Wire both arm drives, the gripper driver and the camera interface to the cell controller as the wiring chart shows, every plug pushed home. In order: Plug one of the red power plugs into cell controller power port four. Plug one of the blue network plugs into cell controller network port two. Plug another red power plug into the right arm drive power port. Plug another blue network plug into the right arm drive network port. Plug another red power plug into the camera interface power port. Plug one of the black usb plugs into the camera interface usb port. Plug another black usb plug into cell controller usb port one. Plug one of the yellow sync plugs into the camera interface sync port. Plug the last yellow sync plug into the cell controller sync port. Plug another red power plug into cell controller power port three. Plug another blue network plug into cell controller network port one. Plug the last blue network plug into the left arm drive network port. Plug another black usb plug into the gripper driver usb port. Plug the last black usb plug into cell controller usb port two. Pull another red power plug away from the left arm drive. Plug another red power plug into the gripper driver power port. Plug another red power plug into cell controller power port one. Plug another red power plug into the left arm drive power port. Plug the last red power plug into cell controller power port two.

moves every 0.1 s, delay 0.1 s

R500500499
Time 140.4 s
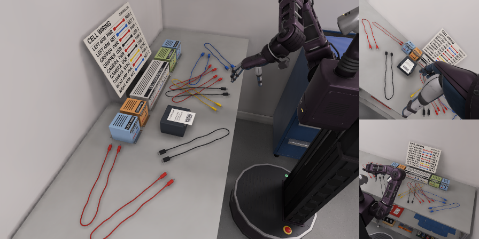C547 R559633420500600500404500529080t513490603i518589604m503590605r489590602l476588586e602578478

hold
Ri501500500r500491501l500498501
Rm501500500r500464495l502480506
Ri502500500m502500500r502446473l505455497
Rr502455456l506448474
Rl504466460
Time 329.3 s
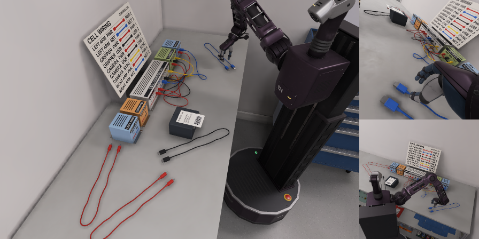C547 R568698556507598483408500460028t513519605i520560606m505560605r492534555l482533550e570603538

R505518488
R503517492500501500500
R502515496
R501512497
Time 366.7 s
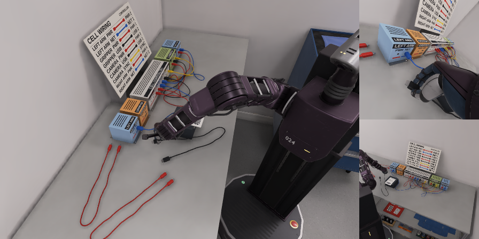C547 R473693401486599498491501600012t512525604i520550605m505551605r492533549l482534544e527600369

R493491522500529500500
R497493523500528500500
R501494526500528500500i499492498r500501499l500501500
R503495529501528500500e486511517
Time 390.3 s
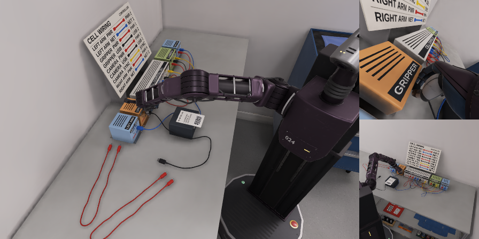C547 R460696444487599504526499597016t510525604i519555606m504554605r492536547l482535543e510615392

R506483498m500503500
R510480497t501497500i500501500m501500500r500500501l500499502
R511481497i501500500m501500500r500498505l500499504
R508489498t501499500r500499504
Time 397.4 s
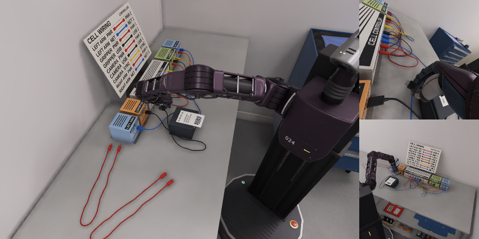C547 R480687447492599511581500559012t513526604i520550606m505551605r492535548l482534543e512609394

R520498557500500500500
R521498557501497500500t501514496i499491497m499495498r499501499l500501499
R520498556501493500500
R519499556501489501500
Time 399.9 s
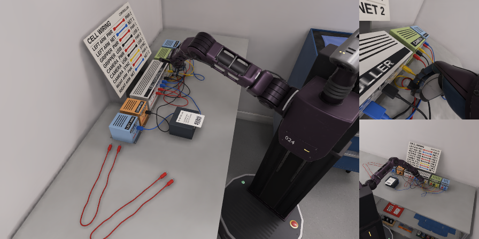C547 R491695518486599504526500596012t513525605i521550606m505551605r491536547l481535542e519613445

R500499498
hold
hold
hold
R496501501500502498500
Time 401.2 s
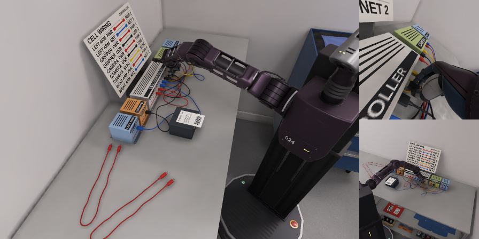C547 R484697520491599504534499594012t512525605i519550606m505551605r491536547l481535542e518622447

R497499500
R498499500
R497499499
hold
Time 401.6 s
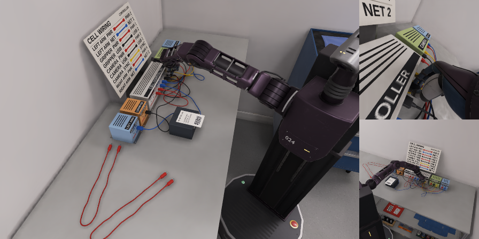C547 R483697520491599504534499594012t511525605i519550606m505551605r491536547l481535542e518623448

hold
hold
Rt504514496
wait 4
Rt505520493i499487495m500492497l500500501
Rt506523491i498486494m500490496
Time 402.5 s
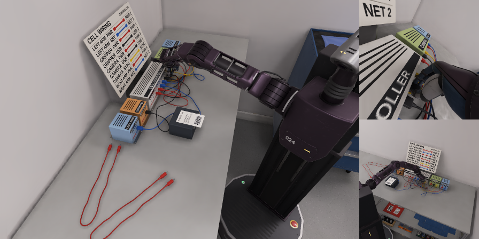C547 R483697520491600504534499594012t511525605i519550606m505551605r491536547l481535542e518623448

R495500499t506525490i498484493m500489495
R493500499l501500500
R491500499
R488500498
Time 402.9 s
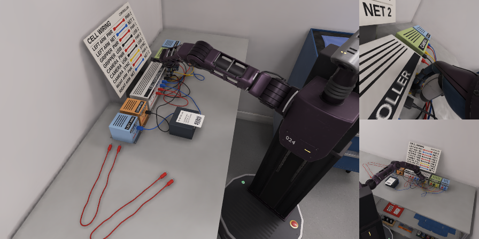C547 R483697520491600504534499594011t511526604i522548606m506550605r491536547l481536543e518625449

R487501498
R487501497t508524490
R489500497
hold
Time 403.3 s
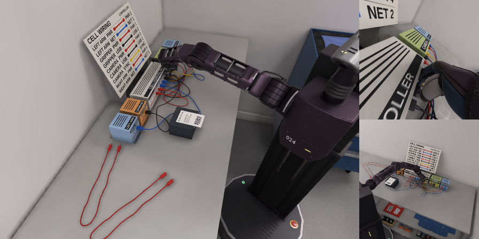C547 R481697521492600504535499594011t511526604i522549606m506551605r491536547l482536543e518627450

hold
R495500497t509524491m498488495
R498500497500498501500
R500500497
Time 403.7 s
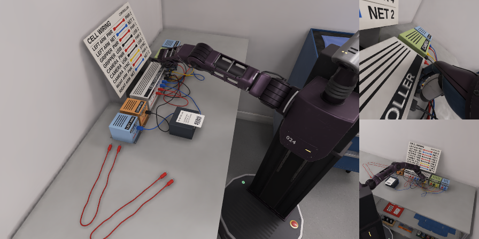C547 R481697521492600505534499594011t511526604i522549606m505551605r491536547l482536543e518626449

R502499497500498501500i494483493
R502499497
hold
hold
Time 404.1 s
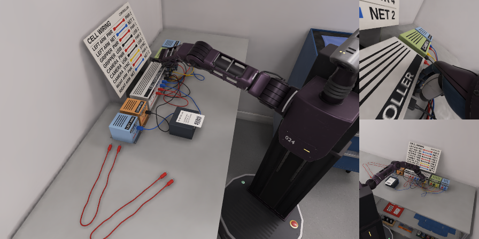C547 R481697520491599504532499595011t513526605i516550606m504550605r491536547l482536543e518624448

Ri501484493m500491496
hold
hold
Rt503519493i499488495m500494497
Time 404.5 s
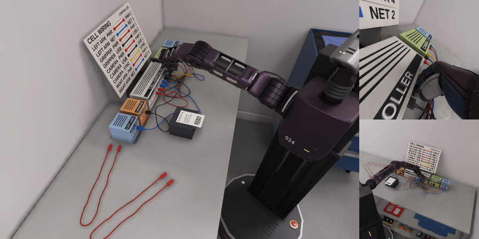C547 R482697520491599504532499595011t515525605i518550606m505549605r491536547l482536543e518624448

R500498499t501507498i499496499m500498499
R501497499t500499500i499501500m500501500
R501495499t500497500i499503500m500503500
R503489499t500495500i499505500m500505500
R505483498i501507500m500507500r500499504l500498502
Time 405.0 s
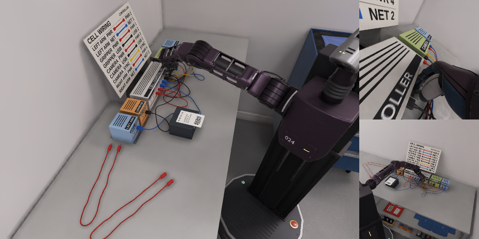C547 R482695521491599504532499595018t514522605i517553606m505552605r491536547l482536543e518622448

R508481496t499498500i502505500m500505500r500499503l500499502
R510482496t499501500r500498506l500499504
R508488497i502500500r500500503l500499502
Rr500501503l501498503
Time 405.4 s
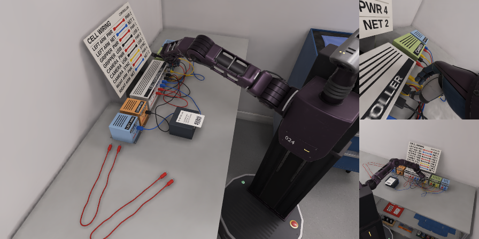C547 R485689520490599504532499595024t513521605i519557606m505557605r491534552l481534546e519615446

Rr500500502l501499503
Rr500500502l501500503
Rm501500500l500500502
R499502499500498501500r500499501
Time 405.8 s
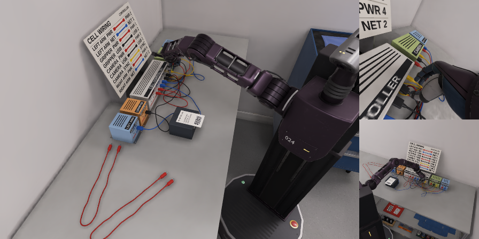C547 R485689520491599504532499595023t513521605i520557606m505557605r491535554l482533549e519615446

R496507499500496502500
R494513500500495502500
R495515500500496502500
R497515500
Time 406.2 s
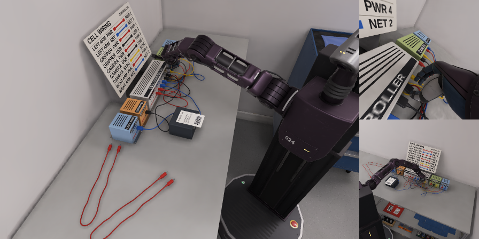C547 R483693520488599503527500596023t513521605i520557606m506557605r491534555l482532550e519618447

R498512499
R500508499
R500503499500500501500
hold
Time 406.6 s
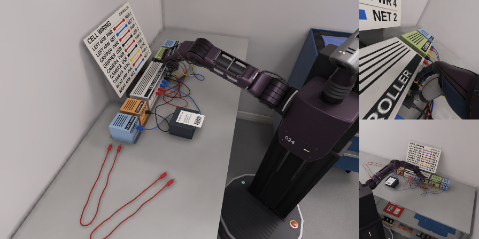C547 R482697520487599503527500596022t513522605i520557606m506557605r491534555l482532550e518620448

hold
Rt500506500i500493500m500495500
hold
Rt500506500i500493500m500495500
Rt500500499i500497499m500494500
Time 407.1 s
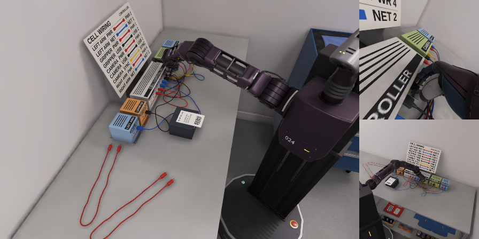C547 R482697520487599503527500596015t513525605i520553606m506553605r491534555l482532550e518620448

Rt500500499
Rt500505499i499495499m500499500
Rt500513497i499493498m499498498l501500499
Rt501520494i498490497m499495497r500500497l501500498
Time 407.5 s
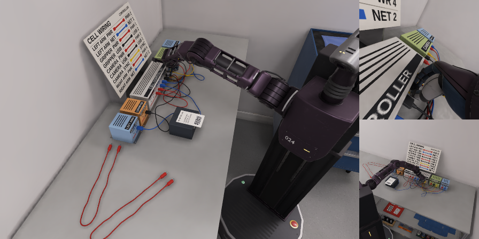C547 R482697520487599503527500596014t513524605i520552606m506550606r491534555l482532550e518620448

Rt502522493i498488496m499492496
Ri498487496l501500498
Rt502520493r500500498l501500498
Rr500500498
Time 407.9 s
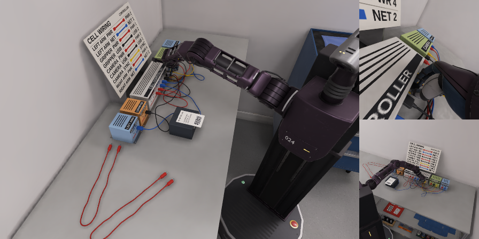C547 R482697520487599503527500596012t513527605i521552606m505551605r491534552l483532547e518620448

Rr500500498l500500498
hold
Ri497487495r500500498l500500498
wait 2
Rt502524491i497485495m500490495r500501498l500501499
Rt503525490i498485494m500489494
R499499499i498484494
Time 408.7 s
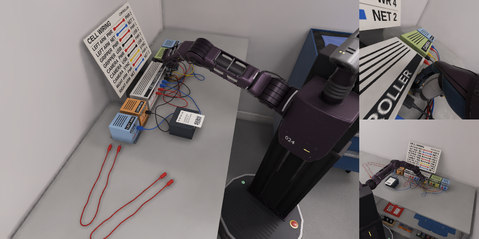C547 R482697520487599503527500596011t512527605i520551606m506551605r492534548l482533544e518620448

R497499499r500501499l500501499
R495499498
R493500498
R492500498
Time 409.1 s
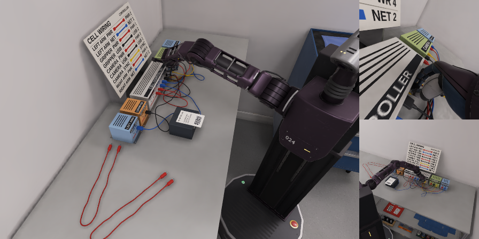C547 R482697520487599503527500596011t512527605i522551606m507551605r492535547l482534543e518622448

R491499498
hold
Rt506525490m498488495r500501500l500501500
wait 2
R496500498t508525490
